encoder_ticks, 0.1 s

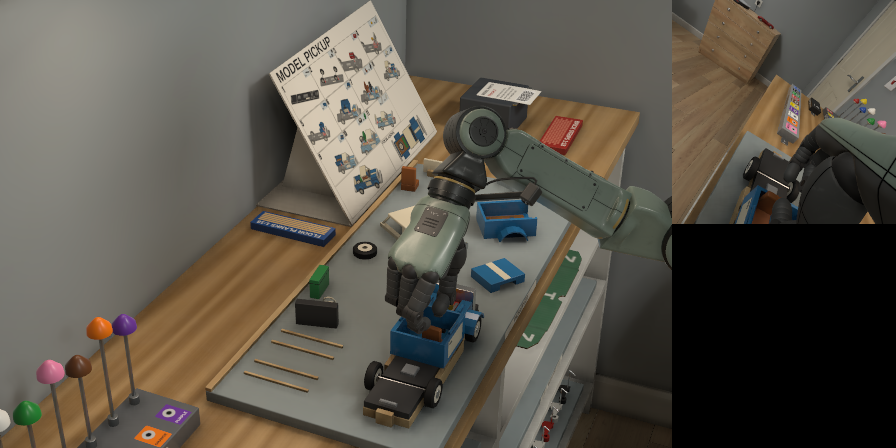R joints -30 8 113 36 -96 -50, 410 344 104, 0 9 -100, -3 100 8, 11, tips 22 35 128, 23 78 131, 8 53 89, -13 49 79. Torso joints 683. Camera -189 1365 937, 51 -70 -50, -81 -59 -2
1708,2140,3332,2460,952,1480,11,22,35,128,23,78,131,8,53,89,-13,49,79,683

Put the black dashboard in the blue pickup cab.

1707,2133,3346,2442,966,1513,11,22,35,128,23,78,131,7,53,89,-13,49,79,683
